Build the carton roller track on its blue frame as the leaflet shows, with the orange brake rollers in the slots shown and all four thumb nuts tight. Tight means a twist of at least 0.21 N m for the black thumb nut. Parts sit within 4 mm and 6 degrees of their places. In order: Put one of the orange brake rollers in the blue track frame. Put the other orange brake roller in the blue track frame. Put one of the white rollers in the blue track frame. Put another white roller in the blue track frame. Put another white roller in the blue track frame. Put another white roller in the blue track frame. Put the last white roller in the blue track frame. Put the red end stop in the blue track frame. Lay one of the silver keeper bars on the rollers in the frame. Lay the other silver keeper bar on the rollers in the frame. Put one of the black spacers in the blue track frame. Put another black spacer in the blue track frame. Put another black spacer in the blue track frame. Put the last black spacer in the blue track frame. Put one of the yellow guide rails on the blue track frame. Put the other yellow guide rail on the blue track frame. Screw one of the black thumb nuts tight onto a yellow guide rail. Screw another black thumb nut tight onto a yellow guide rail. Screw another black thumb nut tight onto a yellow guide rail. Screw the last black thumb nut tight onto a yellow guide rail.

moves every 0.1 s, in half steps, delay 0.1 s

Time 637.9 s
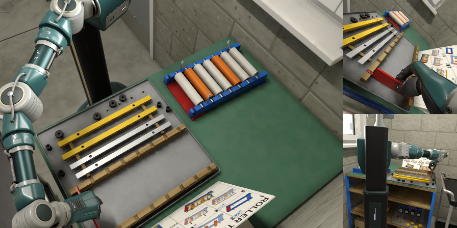C559 R448733308499600500583501556000t515539624i525553626m506554625r490540563l479539557e403679368

R498498506i496488495r500500497l501501498
R498498506500498500500r500501497l500500498
hold
Rt502521492r500501497l500500498
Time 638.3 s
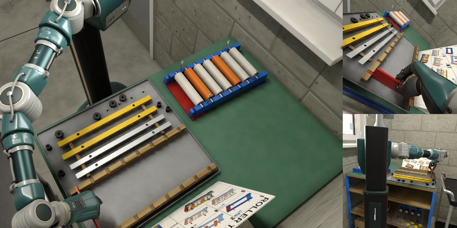C559 R448733308499600500583501556000t515539624i524553626m506554625r490541559l479540554e403679368

R500484504
R500462506
R507438519r500501498l500501499
R519424540
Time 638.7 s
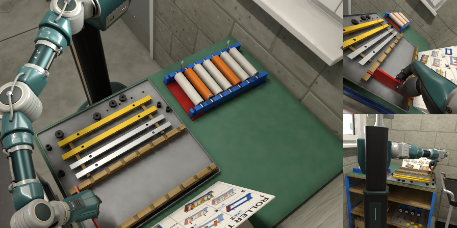C559 R448726309499600500583501556000t515539624i524553626m506554625r490542557l479540552e401677368

R536436563
R548466582
R553490592502502500500
R555496594
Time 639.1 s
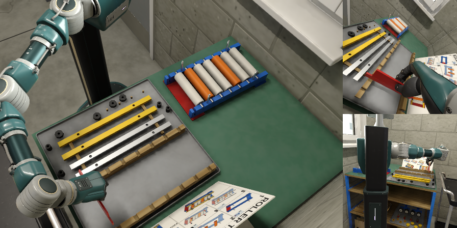C559 R456718322498600499583502556000t514539624i524553626m506554625r490542556l478541551e390675372

R555498594
R557498596
R555498596
R555498594
